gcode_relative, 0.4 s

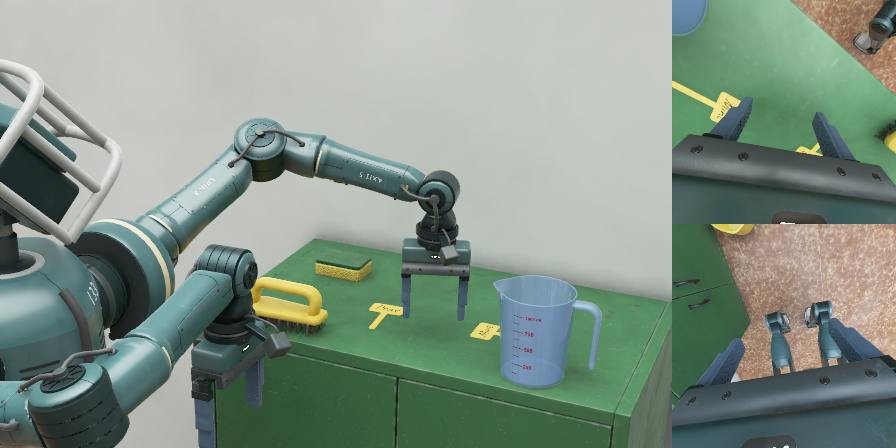R 350 40 996, 0 0 -100, 0 -100 0, 110. L 441 551 957, 0 -1 -100, -94 -35 0, 80. Camera 1022 -1065 1747, -40 85 -35, 90 43 1

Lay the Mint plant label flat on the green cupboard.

T2 G91 G1 X11.0 Y30.8 Z8.4 A0.1 B0.4 C28.0 S79.5
